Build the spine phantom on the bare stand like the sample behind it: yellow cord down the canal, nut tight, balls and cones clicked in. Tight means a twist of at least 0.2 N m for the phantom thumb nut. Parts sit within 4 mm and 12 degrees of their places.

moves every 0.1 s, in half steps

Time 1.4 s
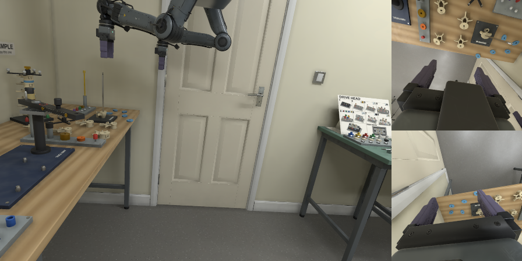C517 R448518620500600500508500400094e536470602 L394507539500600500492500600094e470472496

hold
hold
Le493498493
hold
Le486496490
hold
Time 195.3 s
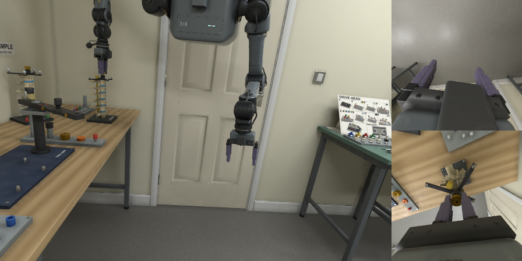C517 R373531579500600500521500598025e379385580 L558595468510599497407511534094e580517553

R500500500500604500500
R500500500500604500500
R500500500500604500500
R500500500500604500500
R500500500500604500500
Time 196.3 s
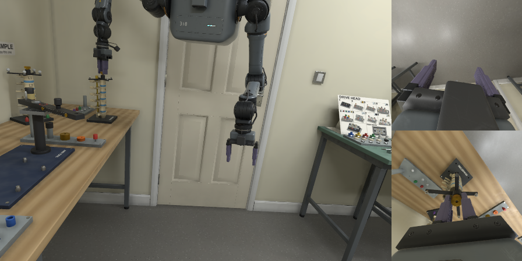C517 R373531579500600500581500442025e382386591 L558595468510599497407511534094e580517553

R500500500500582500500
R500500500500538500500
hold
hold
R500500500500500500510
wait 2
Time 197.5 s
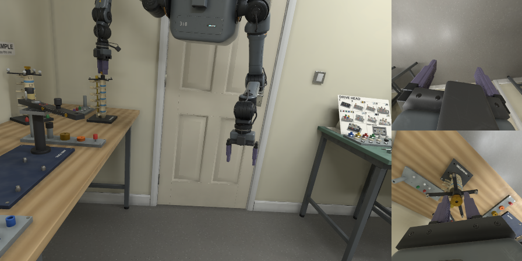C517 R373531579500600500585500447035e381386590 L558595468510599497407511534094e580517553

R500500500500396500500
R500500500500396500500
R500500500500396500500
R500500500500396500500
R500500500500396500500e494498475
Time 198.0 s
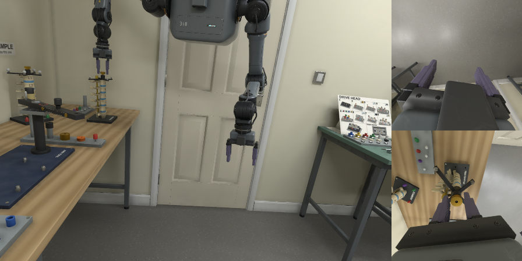C517 R373531579500600500591500542035e380386586 L558595468510599497407511534094e580517553

R500500500500396500500
R500500500500396500500
R500500500500396500500
R500500500498396500500
R500500500498396500500
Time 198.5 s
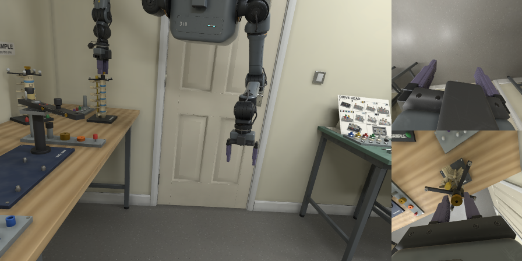C517 R373531579500600500515500599035e379385580 L558595468510599497407511534094e580517553

R500500500500396500500
R500500500500396500500
R500500500500396500500e494500475
R498500500500396500500
R500500500498396500500
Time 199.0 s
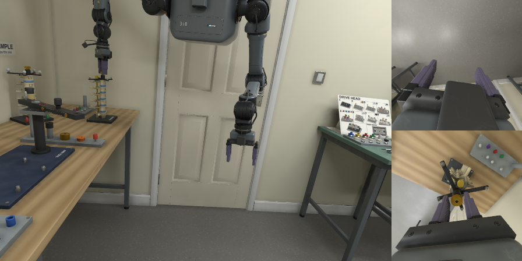C517 R373531579500600500425500566035e377385574 L558595468510599497407511534094e580517553

R500498500498396500500
R500498500500396500500
R500500500500396500500
R500502502500396500465e494504475
R500500500500396500500
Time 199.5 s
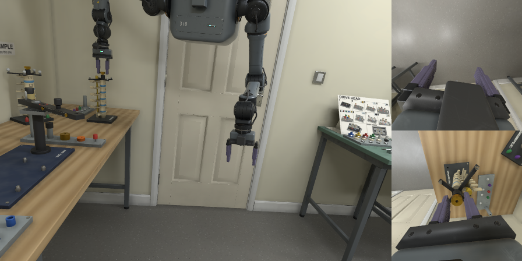C517 R373531579500600500404500474035e376386568 L558595468510599497407511534094e580517553

R500500500500404500500
R500500500498440500500
R500500500
R500500500500498500500
R500500500500508500500
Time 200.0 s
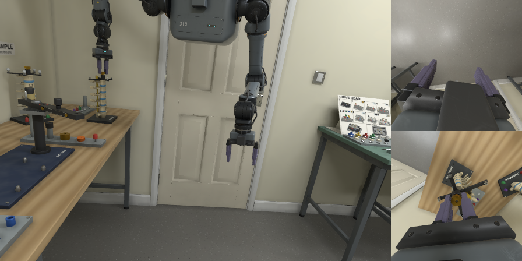C517 R373531579500600500425500433025e376386566 L558595468510599497407511534094e580517553

R500500500500544500500
R500500500500584500500
R500500500500600500500
R500500500500604500500e502498514
R500500500500604500500
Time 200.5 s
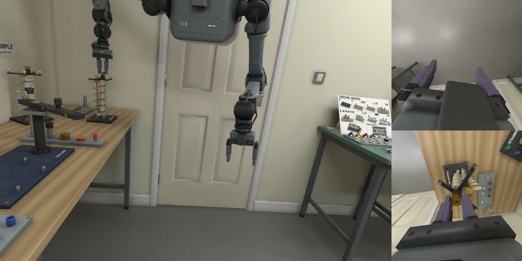C517 R373531579500600499400500500025e377386570 L558595468510599497407511534094e580517553

R500500500500604498500
R500500500500604498500
R500500500500604498500
R500500500500604498500
R500500500500604500500
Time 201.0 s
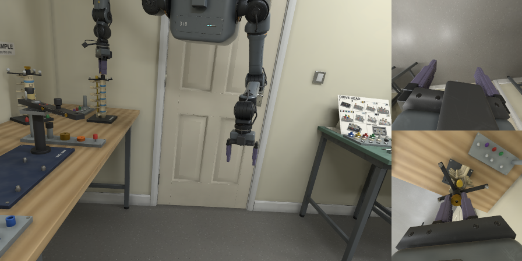C517 R373531579500600500445500583025e378385576 L558595468510599497407511534094e580517553

R500500500500604500500
R500500500500604500500
R500500500500604500500e502500514
R500500500500604500500
R500500500500604498500
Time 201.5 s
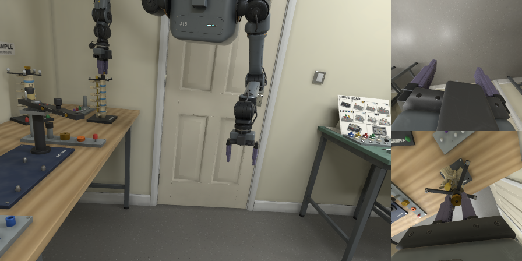C517 R373531579500600500539500592025e379385581 L558595468510599497407511534094e580517553

R500500500500604498500
R500500500500604500500
R500500500500604500500
R500500500500604500500
R500500500500604500500
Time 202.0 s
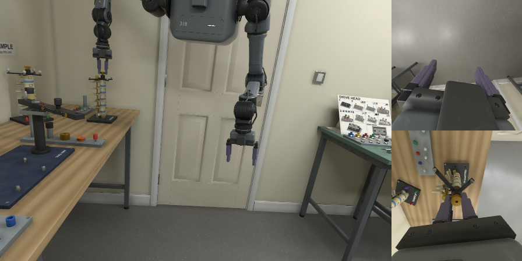C517 R373531579500600500598500518025e380386587 L558595468510599497407511534094e580517553

R500500500500604498500
R500500500500604498500
R500500500500604498500e504502512
R500500500500598498500
R500500500500560500500
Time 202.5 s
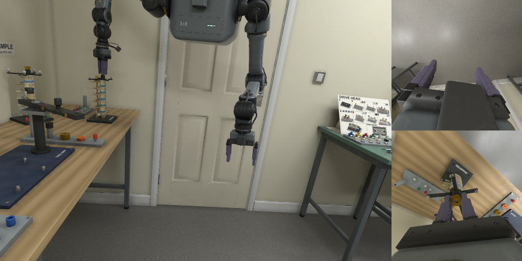C517 R373531579500600500570500428025e382387591 L558595468510599497407511534094e580517553

R500500500500520500500
hold
hold
R500500500500500500510
hold
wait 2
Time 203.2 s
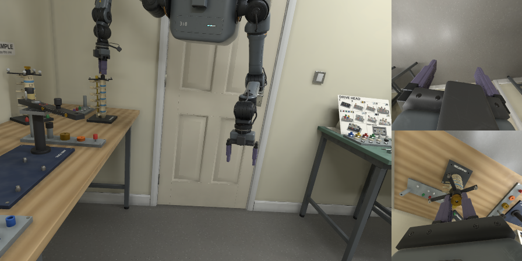C517 R373531579500600500563500422033e382387592 L558595468510599497407511534094e580517553

hold
hold
R500500500500492500500
R500500500500456500500
R500500500500418500500
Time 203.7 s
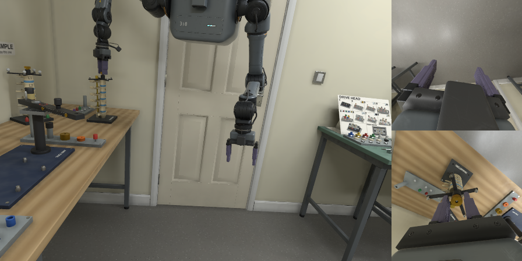C517 R373531579500600500579500439035e381387591 L558595468510599497407511534094e580517553

R500500500500400500500
R500500500500396500500
R500500502500396500500
R500500500500396500500
R500500500500396500500
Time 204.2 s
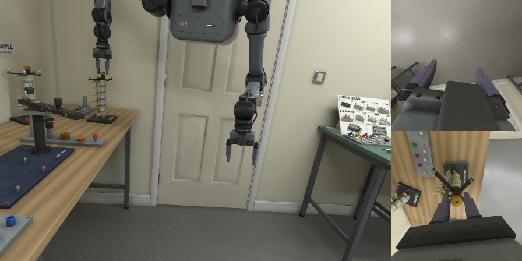C517 R373531579500600500595500532035e380386586 L558595468510599497407511534094e580517553

R500500500500396500500
R500500500500396500500
R500500500500396500500e494498475
R500500500498396500500
R500500500498396500500
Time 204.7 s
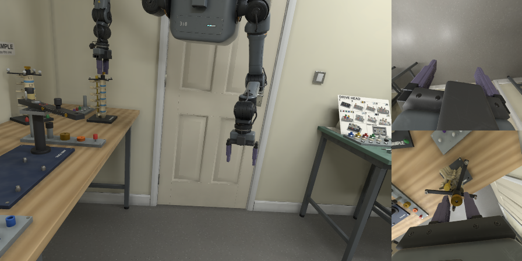C517 R373531579500600500524500597035e379385581 L558595468510599497407511534094e580517553

R500500500500396500500
R500500500500398500500
R500500500500396500500 L500500500
R500500500500396500500
R500500500498396500500e496500474
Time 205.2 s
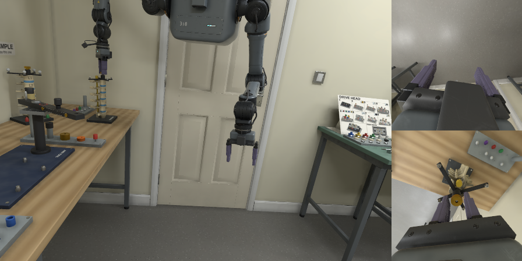C517 R373531579501600500432500574035e378385575 L558595468510599497407511534094e580517553

R500500500498396500500
R500500500500396500500
R500498500500396500500
R500500500500396500500
R500500500500398500465
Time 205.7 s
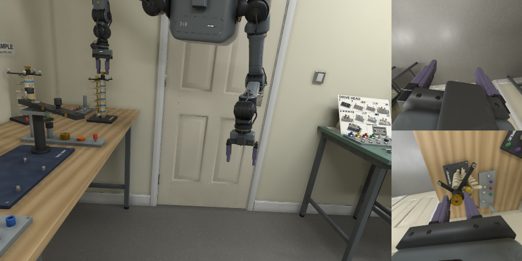C517 R373531579500600500401500484035e377386569 L558595468510599497407511534094e580517553

R500500500498396500500
R500500500498402500500
R500500500500440500500
hold
R500500500500498500500
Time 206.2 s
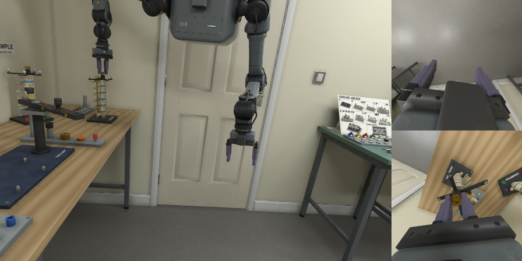C517 R373531579500600500425500433025e376386566 L558595468510599497407511534094e580517553

R500500500500506500500
R500500500500544500500e498500502
R500500500500584500500
R500500500500602500500
R500500500500604500500
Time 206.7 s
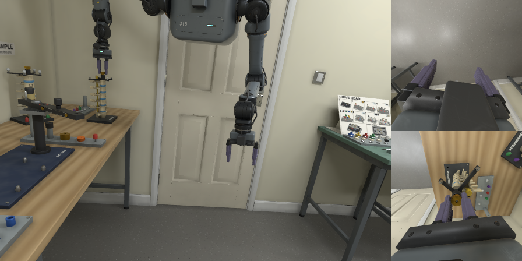C517 R373531579500600500401500490025e376386569 L558595468510599497407511534094e580517553

R500500500500604500500
R500500500500604500500
R500500500500604498500
R500500500500604498500e502500514
R500500500500604498500
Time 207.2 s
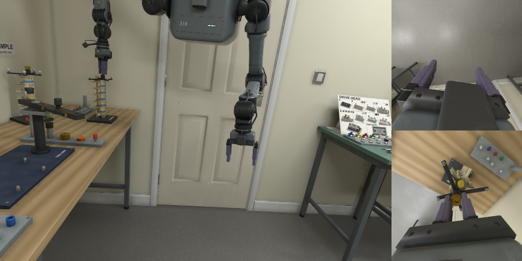C517 R373531579500600500437500578025e377385574 L558595468510599497407511534094e580517553

R500500500500604498500
R500500500500604500500
R500500500500604500500
R500500500500604500500
R500500500500604500500
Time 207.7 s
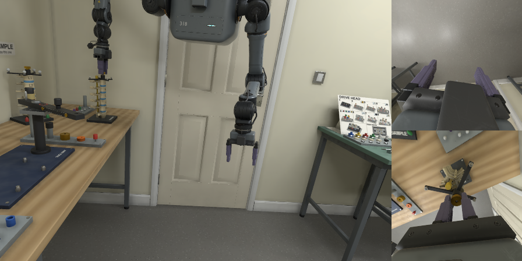C517 R373531579500600500530500595025e379385580 L558595468510599497407511534094e580517553

R500500500500604500500
R500500500500604500500
R500500500500604500500
R500500500500604500500e504502514
R500500500500604500500
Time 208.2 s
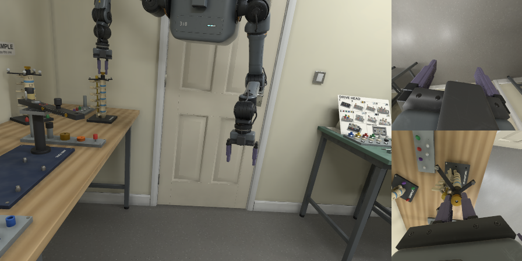C517 R373531579500600500596500527025e380386586 L558595468510599497407511534094e580517553

R500500500500604500500
R500500500500604500500
R500500500500604500500
R500500500500604500500
R500500502500598500500
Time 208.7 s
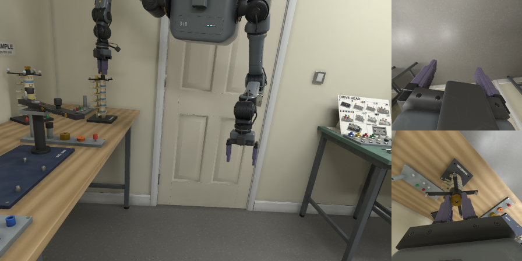C517 R373531579500600500576500435025e381387591 L558595468510599497407511534094e580517553

R500500500500562500500
hold
hold
hold
R500500500500500500510
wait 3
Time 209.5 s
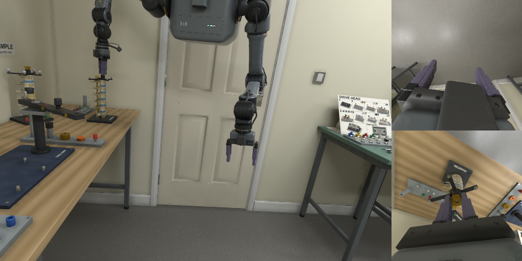C517 R373531579500600500563500422025e382387593 L558595468510599497407511534094e580517553

hold
hold
R500500500500476500500
R500500500500434500500
R500500500500406500500
